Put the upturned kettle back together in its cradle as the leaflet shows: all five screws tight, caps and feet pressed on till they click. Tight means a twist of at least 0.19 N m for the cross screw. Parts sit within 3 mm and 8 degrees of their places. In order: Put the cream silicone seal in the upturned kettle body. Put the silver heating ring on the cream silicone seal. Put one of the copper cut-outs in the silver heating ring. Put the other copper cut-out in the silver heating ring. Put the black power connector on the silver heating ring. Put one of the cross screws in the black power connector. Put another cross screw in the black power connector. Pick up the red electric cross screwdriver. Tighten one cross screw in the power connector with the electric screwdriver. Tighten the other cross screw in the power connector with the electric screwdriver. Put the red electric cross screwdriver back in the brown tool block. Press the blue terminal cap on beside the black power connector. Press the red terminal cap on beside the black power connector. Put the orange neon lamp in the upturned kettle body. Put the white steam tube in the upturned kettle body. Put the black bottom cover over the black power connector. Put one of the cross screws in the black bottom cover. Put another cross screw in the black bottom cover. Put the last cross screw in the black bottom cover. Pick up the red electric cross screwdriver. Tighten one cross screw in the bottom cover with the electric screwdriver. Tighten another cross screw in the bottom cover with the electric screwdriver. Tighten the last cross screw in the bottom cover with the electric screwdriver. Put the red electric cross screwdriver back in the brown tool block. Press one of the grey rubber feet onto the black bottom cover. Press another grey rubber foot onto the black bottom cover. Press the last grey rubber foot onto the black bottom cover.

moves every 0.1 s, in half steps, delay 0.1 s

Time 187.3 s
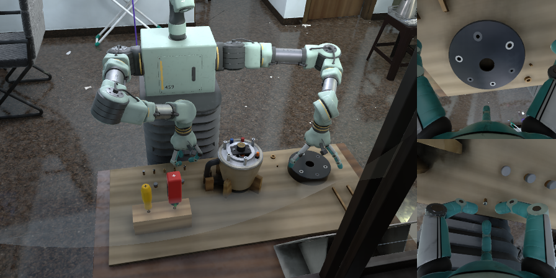C541 R482745506500600500400500508034t500475632i522513633m478513633e430655470 L605742508500600500414500450142t500605631i592447631m408447632e619668576

L495564503t500488509i489506508m511506508e498502475
L497558502t500489508i492504506m508504506
L498540504t500496503i493504505m507504505
L498520504500500500500t500497502i494503504m505503504
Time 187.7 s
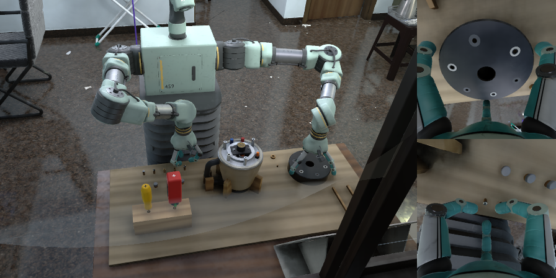C541 R482745505500600500400500508034t500475632i522513633m478513633e431655470 L605752508500600500414500450142t500591642i580454641m420454641e619668573

Lt500501499i498501501m502501501
Lt500496502i493504504m508505504
Lt500490504i486508507m515509507
Lt500487505i481511508m518511508
hold
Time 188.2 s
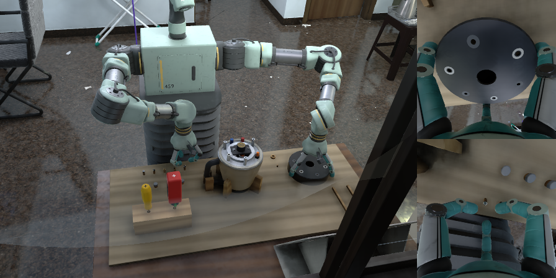C541 R482745506500600500400500508034t500475632i522513633m478513633e431655470 L605752508500600500413500450142t500589642i579455642m422455642e619668573

Li482510507
Lm517510507
Lt500489504
Li484509507
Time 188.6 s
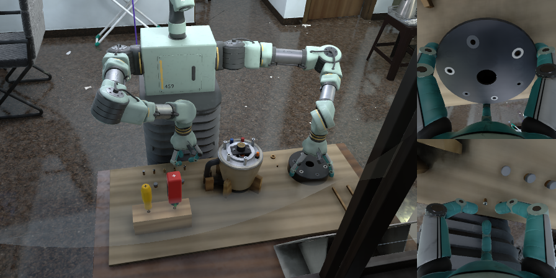C541 R482745506500600500400500508034t500475632i522513633m478513633e431655470 L605752508500600500413500450142t500588642i577456642m423456642e619668573

hold
hold
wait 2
L498482501
L498462501
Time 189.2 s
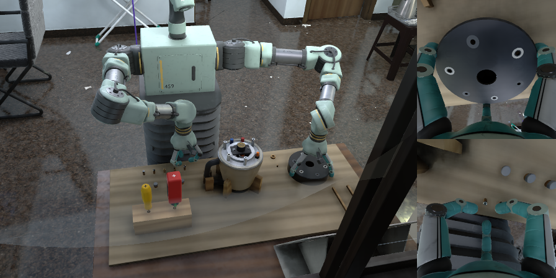C541 R482745506500600500400500508034t500475632i522513633m478513633e431655470 L605752508501600500413501450142t500588642i577456642m423456642e619668573

L496426500500498500500
L488394500500496500500
L476368496500492500500
L464356495500488500500t500488505m515509507
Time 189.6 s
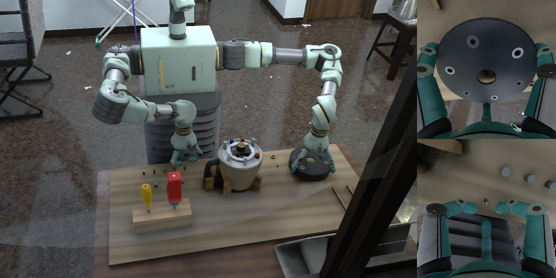C541 R482745506500600500400500508034t500475632i522513633m478513633e431655470 L604739508500600500414500448142t500588642i577456642m423456642e619667576

L446356489500480500500
L429362486500474500500e493456459
L413376482500468500500e490446443
L396388478502462499500e487438430
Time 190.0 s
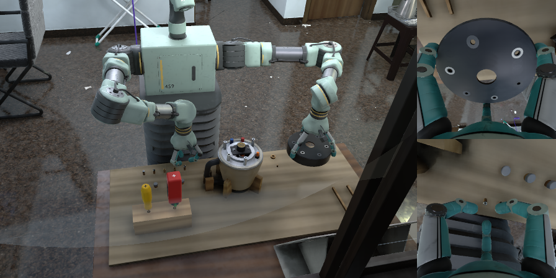C541 R482745506500600500400500508034t500475632i522513633m478513633e431655470 L595718505500600499421500438142t500588642i577455642m422456642e618661572

L383402477502456499500e481438417
L372416474501452502500e473434408
L364432472501450502500e467442400
L360444470501450502500
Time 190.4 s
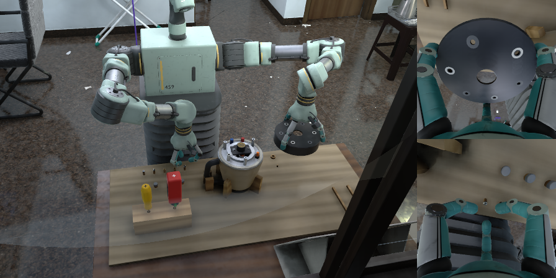C541 R482745505500600500400500508034t500475632i522513633m478513633e431655470 L577704501501600500438500421142t500588642i577455642m422456642e615651559

L359458471500448500500
L358470469500448500500
L359482471500446500500
L361490472499448503500i485510506
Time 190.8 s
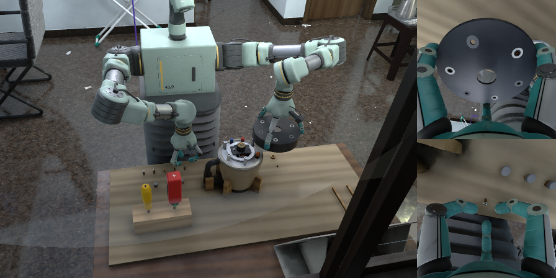C541 R482745505500600500400500508034t500475632i522513633m478513633e431655470 L558699496501600500459501409142t500588642i577455642m422456642e608645540

L372498474499452503500
L389506478499458503500
L414512484500468500500
L440514488500478500500
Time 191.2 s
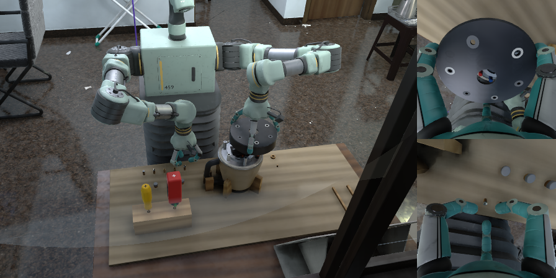C541 R482745505500600500400500508034t500475632i522513633m478513633e431655470 L537700491500600501485501401142t500588642i577456642m422456642e598644525

L465510494
L483504499498494501500
hold
hold
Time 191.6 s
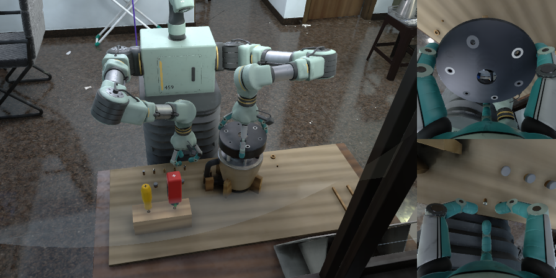C541 R482745505500600500400500508034t500475632i522513633m478513633e431655470 L533701490500600500491500400142t500588642i577456642m422456642e596645521

hold
hold
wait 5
L498512504500502500500
L498526504500504500500
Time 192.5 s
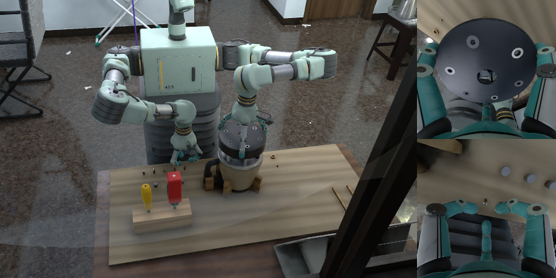C541 R482745506500600500400500508034t500475632i522513633m478513633e431655470 L533702490500600500490500400142t500588642i577456642m422456642e596645521

L499540506t499487505i487509506m515509506
L498544504
L498540504
L497534502
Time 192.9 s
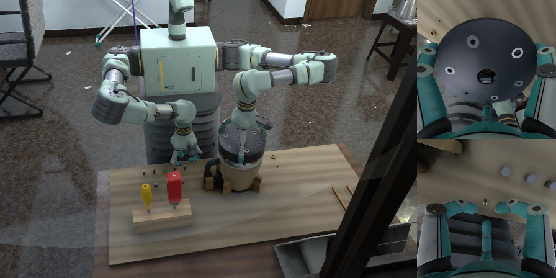C541 R482745505500600500400500508034t500475632i522513633m478513633e431655470 L533709490500600500489500401142t500588642i577456642m423456642e596649520

L498524501
L498518501
L498512501
L498510504
